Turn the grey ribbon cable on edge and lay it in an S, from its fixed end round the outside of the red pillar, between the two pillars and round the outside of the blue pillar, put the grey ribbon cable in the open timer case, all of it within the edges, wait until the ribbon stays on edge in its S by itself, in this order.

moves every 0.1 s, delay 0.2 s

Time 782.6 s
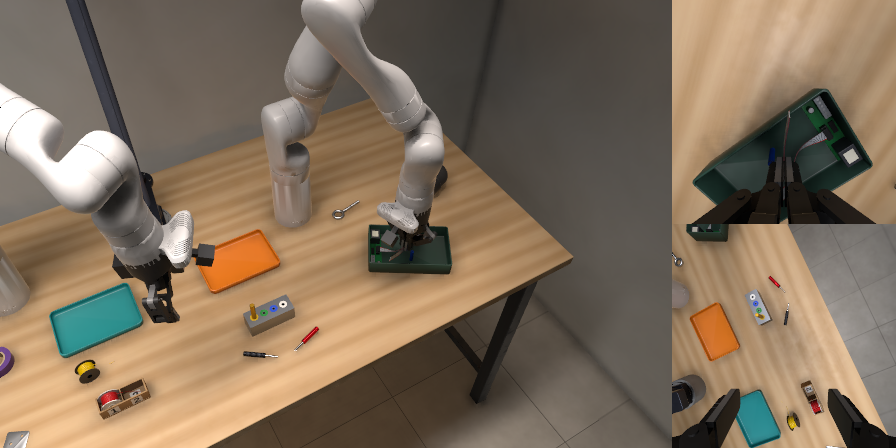C548 R436700391510599512509511401085e359595410 L541749462498600507418495557001e503601452

L499502494494484509500
L499502494494484508500
L500501495494484505500
L502500496495484503500
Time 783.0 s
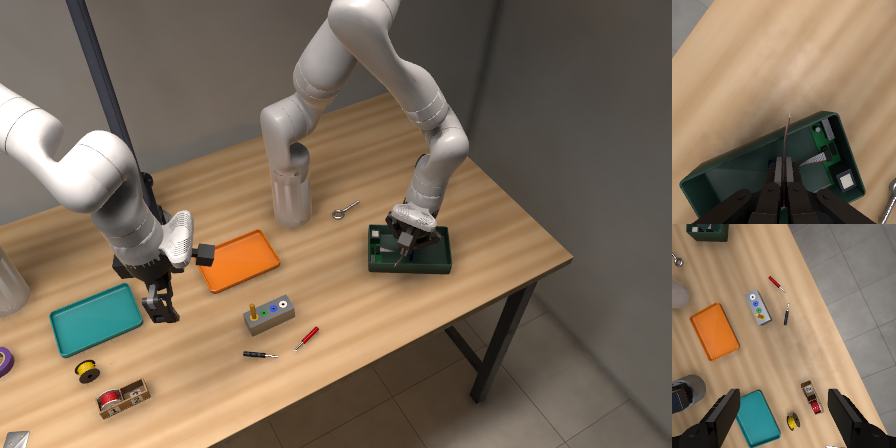C548 R436700391510599512509511401085e359595410 L541750459485599497408487537001e512603454

L502500497497483501500e504500503
L503500498499482499500e498499500
L503499499500481498500e495497501
L504499498500482498500e494497501
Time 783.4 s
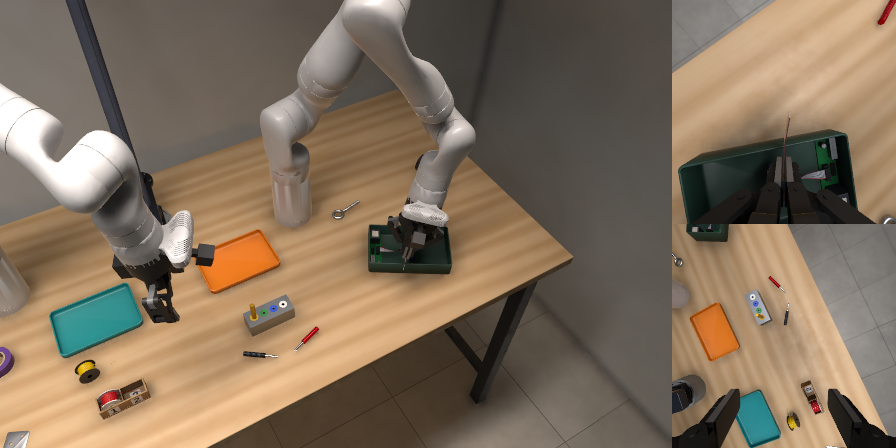C548 R436700391510599512509511401085e359595410 L541750458484598487402486513001e516604457

L504499498500482498500e493497500
L504499499501481498500
L504499498501482498500
L504500498501482498500
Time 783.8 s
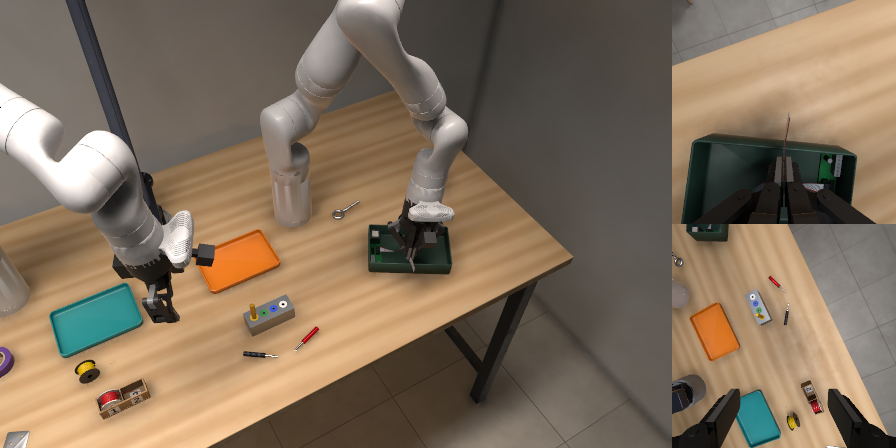C548 R436700391510599512509511401085e359595410 L543750457491598484402489485001e514603456

L504499498501482497500
L504499498501482498500
L504499498501482498500
L504499498502482498500
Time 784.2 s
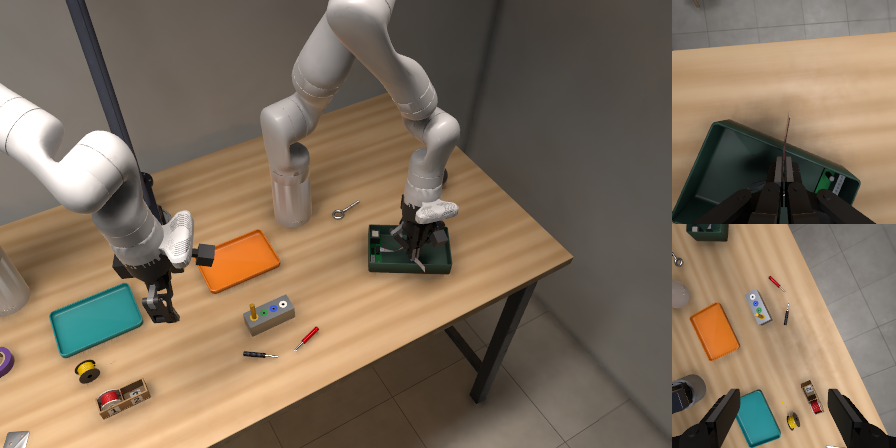C548 R436700391510599512509511401085e359595410 L545750456498599484410492458001e511602455

L504499498502482498500
L505500500502481499500e489503486
L504501502502482500500
L504501503503482500500
